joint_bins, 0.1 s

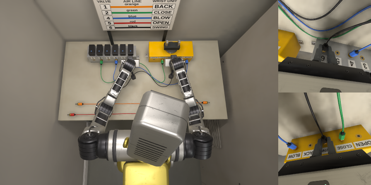R joints 30 13 -22 84 13 -80 19, 580 -188 878, 48 1 -87, -1 100 0, 17. L joints 34 1 -31 78 3 -81 31, 578 77 878, 50 0 -87, 0 100 -1, 17. Torso joints 480. Base. Camera 76 23 2001, 25 0 -97, 0 -100 0

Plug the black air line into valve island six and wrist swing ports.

128 128 128 128 128 129 128 79 129 128 128 127 129 128 127 79 128 128 128 128
